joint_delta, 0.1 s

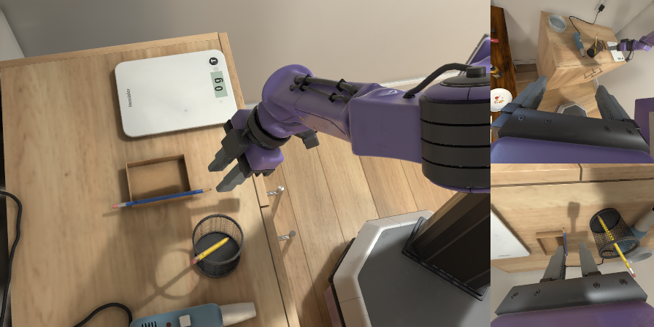R joints 131 0 -56 141 139 -56 -104, 289 -526 108, 41 -28 -87, 59 81 2, 29. L joints 149 33 33 109 21 -46 135, 479 35 321, 6 -77 -64, -90 -31 30, 94. Torso joints 752. Camera 612 -340 952, -39 -18 -90, -54 84 7

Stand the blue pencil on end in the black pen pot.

R462509533476532568530500 L500501500500500500500500
